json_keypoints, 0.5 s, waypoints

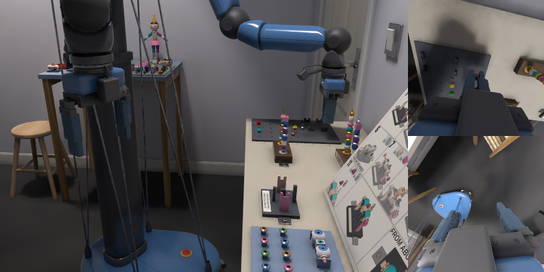R 373 -410 168, 0 0 -100, 0 -100 0, 94. L 558 253 68, 0 0 -100, 51 -86 0, 11. Base. Camera 887 -777 403, -57 74 -36, 80 61 -1
{"right": {"points": [372.9, -409.7, 287.5, 372.8, -352.7, 167.5, 372.8, -466.7, 167.5]}, "left": {"points": [557.8, 252.7, 188.2, 566.0, 240.1, 68.2, 550.2, 266.6, 68.3]}, "base": [0.0, 0.0, 0.000]}

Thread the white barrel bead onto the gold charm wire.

{"right": {"points": [372.7, -409.7, 287.8, 372.7, -352.7, 167.8, 372.7, -466.7, 167.8]}, "left": {"points": [518.7, 165.9, 260.4, 524.1, 157.8, 140.3, 513.8, 174.9, 140.4]}, "base": [-0.1, -0.1, 0.000]}
